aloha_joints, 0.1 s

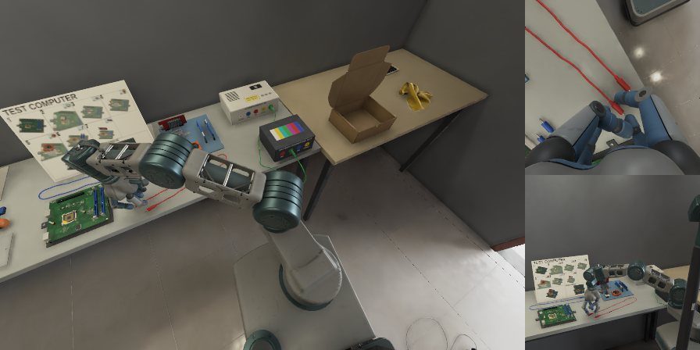R joints -14 -49 61 50 13 72 -62, 485 477 45, 4 -9 -100, -38 92 -10, 0, tips 0 28 121, 18 0 157, 0 45 157, -18 0 157. Torso joints 571. Base. Camera 9 143 731, 54 -16 -83, -28 -96 0
[-0.241, -0.858, 1.071, 0.877, 0.230, 1.249, -1.080, 0.00, 0.000, 0.028, 0.121, 0.018, 0.000, 0.157, 0.000, 0.045, 0.157, -0.018, 0.000, 0.157, 0.571, 0.000, 0.000, 0.000]

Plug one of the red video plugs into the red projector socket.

[-0.249, -0.848, 1.077, 0.869, 0.231, 1.251, -1.083, 0.00, 0.000, 0.028, 0.121, 0.018, 0.000, 0.157, 0.000, 0.045, 0.157, -0.018, 0.000, 0.157, 0.570, 0.000, 0.000, 0.000]
